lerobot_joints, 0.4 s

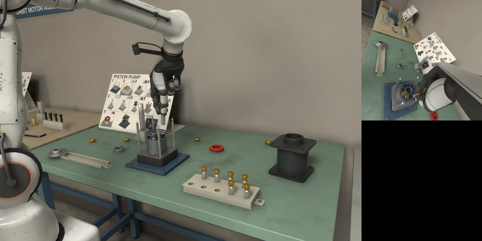R joints 21 3 104 17 76 -105, 563 -53 205, -1 -1 -100, 66 75 -1, 5, tips 22 53 176, 33 76 178, 9 81 178, -14 61 79, -31 60 72. Torso joints 406. Base. Camera -209 -585 432, 82 49 -28, 50 -86 -5
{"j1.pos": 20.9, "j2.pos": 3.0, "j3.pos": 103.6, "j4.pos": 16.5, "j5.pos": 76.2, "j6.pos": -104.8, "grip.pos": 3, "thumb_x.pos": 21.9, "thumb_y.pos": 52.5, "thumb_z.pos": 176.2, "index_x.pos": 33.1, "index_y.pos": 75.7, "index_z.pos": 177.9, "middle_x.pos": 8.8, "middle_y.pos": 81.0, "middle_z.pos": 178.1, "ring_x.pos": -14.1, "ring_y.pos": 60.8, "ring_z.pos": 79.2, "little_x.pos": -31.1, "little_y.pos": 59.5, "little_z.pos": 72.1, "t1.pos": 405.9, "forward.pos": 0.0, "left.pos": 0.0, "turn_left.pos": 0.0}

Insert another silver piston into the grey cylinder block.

{"j1.pos": 20.0, "j2.pos": 3.6, "j3.pos": 105.8, "j4.pos": 19.8, "j5.pos": 72.4, "j6.pos": -105.5, "grip.pos": 0, "thumb_x.pos": 21.9, "thumb_y.pos": 63.6, "thumb_z.pos": 172.9, "index_x.pos": 32.0, "index_y.pos": 71.1, "index_z.pos": 175.9, "middle_x.pos": 8.6, "middle_y.pos": 73.4, "middle_z.pos": 175.0, "ring_x.pos": -14.3, "ring_y.pos": 60.7, "ring_z.pos": 79.3, "little_x.pos": -30.5, "little_y.pos": 59.5, "little_z.pos": 72.1, "t1.pos": 405.9, "forward.pos": 0.1, "left.pos": -0.1, "turn_left.pos": 0.0}
